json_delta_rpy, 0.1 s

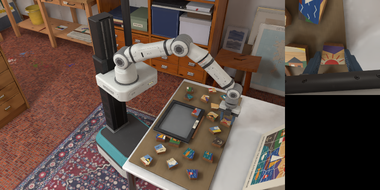R 696 231 40, 0 0 -100, 97 23 0, 52. Base. Camera 1089 -761 1078, -58 50 -65, 68 73 -4

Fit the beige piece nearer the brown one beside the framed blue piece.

{"arm": {"position": {"x": 0.4, "y": 0.1, "z": 8.8}, "grip": 0.37}}
